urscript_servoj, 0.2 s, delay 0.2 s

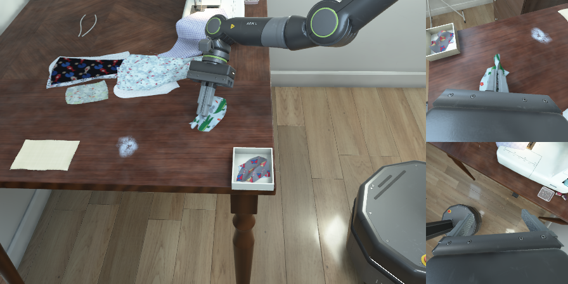R joints 51 -6 71 27 -109 127, 619 1 995, 1 43 -90, 98 -16 -7, 110. L joints 28 29 43 -18 -90 -78, 463 611 784, -35 65 -68, 91 40 -9, 2. Torso joints 770. Camera -194 1112 1464, 56 -45 -69, -66 -75 -4
servoj([0.8820, -0.1042, 1.2427, 0.4738, -1.9042, 2.2192]) # right
rq_move(0) # right
servoj([0.4959, 0.5093, 0.7532, -0.3065, -1.5704, -1.3601]) # left
rq_move(250) # left
set_torso([0.770])

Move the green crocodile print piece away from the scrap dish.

servoj([0.8802, -0.1034, 1.2460, 0.4743, -1.9058, 2.2195]) # right
servoj([0.5689, 0.5388, 0.7153, -0.3539, -1.7062, -1.6440]) # left
rq_move(255) # left
